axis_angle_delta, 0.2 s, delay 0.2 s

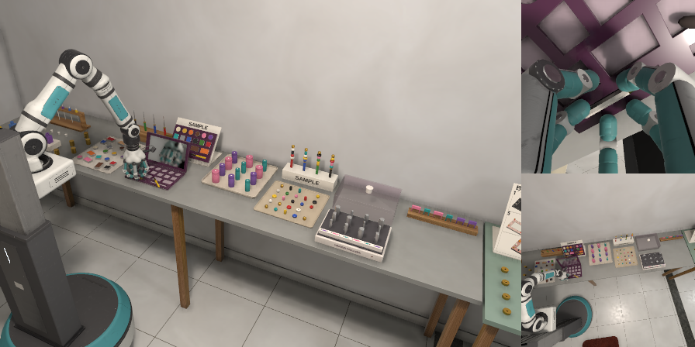R 489 -139 27, 0 0 -100, -100 0 0, 36, tips 0 -27 146, 25 -8 146, 15 21 146, -15 21 146, -25 -8 146. Base. Camera -910 -1374 1219, 78 32 -55, 40 -92 4

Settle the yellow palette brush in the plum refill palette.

position: 0.0 0.0 2.0; gripper: 3.7; thumb: 0.0 0.1 0.0; index: 0.1 0.1 0.0; middle: 0.0 0.0 0.0; ring: 0.0 0.0 0.0; little: 0.0 0.1 0.0
